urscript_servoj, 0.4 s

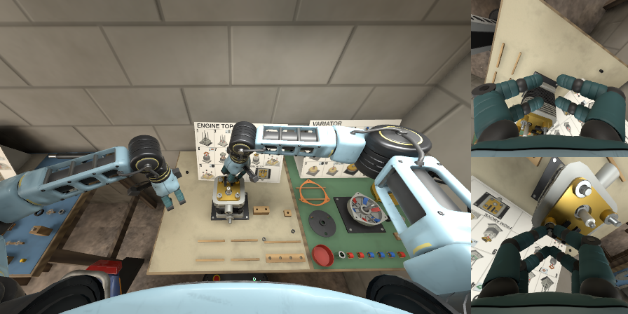R joints 82 22 -96 100 -106 76 133, 447 3 1019, 13 10 -99, -61 79 0, 6, tips 18 -10 130, 19 12 131, -19 5 128, -19 -4 128. L joints 59 63 -72 130 -107 91 95, 358 206 1026, 0 0 -100, 86 51 0, 16, tips 19 16 109, 19 -16 109, -19 -16 109, -19 16 109. Torso joints 833. Base. Head 0 52. Camera 130 1 1526, 62 0 -79, 0 -100 0
servoj([1.4231, 0.3794, -1.6673, 1.7488, -1.8518, 1.3198, 2.3260]) # right
rq_move(242) # right
set_thumb([0.018, -0.010, 0.130]) # right
set_index([0.019, 0.012, 0.131]) # right
set_middle([-0.019, 0.005, 0.128]) # right
set_ring([-0.019, -0.004, 0.128]) # right
servoj([1.0272, 1.1057, -1.2637, 2.2742, -1.8700, 1.5818, 1.6596]) # left
rq_move(218) # left
set_thumb([0.019, 0.016, 0.109]) # left
set_index([0.019, -0.016, 0.109]) # left
set_middle([-0.019, -0.016, 0.109]) # left
set_ring([-0.019, 0.016, 0.109]) # left
set_torso([0.833])
set_base([0.000, 0.000, 0.0000])
set_head([-0.0010, 0.9010])

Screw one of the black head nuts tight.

servoj([1.4229, 0.3690, -1.6659, 1.7442, -1.8721, 1.3464, 2.5166]) # right
rq_move(255) # right
set_thumb([0.019, 0.018, 0.112]) # right
set_index([0.019, -0.029, 0.098]) # right
set_middle([-0.019, -0.028, 0.101]) # right
set_ring([-0.019, 0.029, 0.100]) # right
servoj([1.0277, 1.1055, -1.2633, 2.2731, -1.8693, 1.5819, 1.6587]) # left
rq_move(219) # left
set_index([0.019, -0.015, 0.109]) # left
set_base([0.000, 0.000, -0.0001])
